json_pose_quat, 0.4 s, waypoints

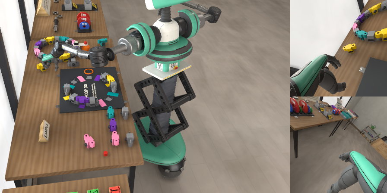R 445 -396 226, 0 1 -100, 93 -36 -1, 96, tips 15 -12 123, 21 106 124, 4 106 125, -13 107 122, -28 104 102. L 439 596 104, 0 0 -100, -88 -48 0, 52, tips 14 -13 124, 24 -80 125, 7 -80 125, -10 -40 66, -22 -39 60. Base. Camera -1117 1289 1187, 55 -56 -62, -67 -74 8
{"right": {"position": [0.445, -0.396, 0.226], "rotation": [0.005, -0.824, -0.567, -0.003], "gripper": 0.096, "thumb": [0.015, -0.012, 0.123], "index": [0.021, 0.106, 0.124], "middle": [0.004, 0.106, 0.125], "ring": [-0.013, 0.107, 0.122], "little": [-0.028, 0.104, 0.102]}, "left": {"position": [0.439, 0.596, 0.104], "rotation": [0.002, -0.860, 0.511, 0.001], "gripper": 0.052, "thumb": [0.014, -0.013, 0.124], "index": [0.024, -0.080, 0.125], "middle": [0.007, -0.080, 0.125], "ring": [-0.010, -0.040, 0.066], "little": [-0.022, -0.039, 0.060]}, "base": [0.000, 0.000, 0.000]}

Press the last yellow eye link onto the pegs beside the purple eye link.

{"left": {"position": [0.592, 0.604, 0.092], "rotation": [0.004, -0.704, 0.710, 0.000], "thumb": [0.015, -0.013, 0.124], "index": [0.023, -0.080, 0.125], "ring": [-0.010, -0.040, 0.065], "little": [-0.021, -0.039, 0.060]}}
